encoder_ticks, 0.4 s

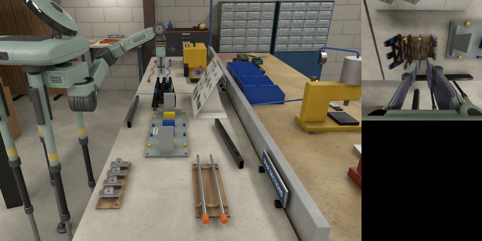R joints -97 112 68 81 70 114 -3, 537 402 229, 0 0 -100, 17 -98 0, 22. Torso joints 611. Base. Camera 926 -1202 643, -15 90 -41, 99 16 -1
947,3325,2820,2968,2839,3344,2015,22,611,0,0,2048

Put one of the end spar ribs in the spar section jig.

937,3304,2847,3000,2851,3309,2011,22,611,0,0,2048
